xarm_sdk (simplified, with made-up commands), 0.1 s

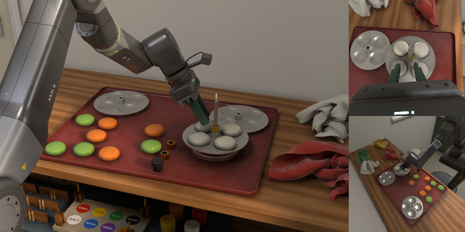R 337 601 98, 50 4 -87, 8 -100 0, 36. Base. Camera 502 -521 702, -19 86 -47, 98 21 -1
arm.set_servo_cartesian([337.1, 600.5, 97.8, 179.7, -29.9, 4.9])
arm.set_gripper_position(275)
base.move(0.0, 0.0, 0.0)

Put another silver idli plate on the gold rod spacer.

arm.set_servo_cartesian([330.7, 635.1, 105.1, 179.6, -25.0, 15.9])
base.move(-0.2, -0.1, 0.0)
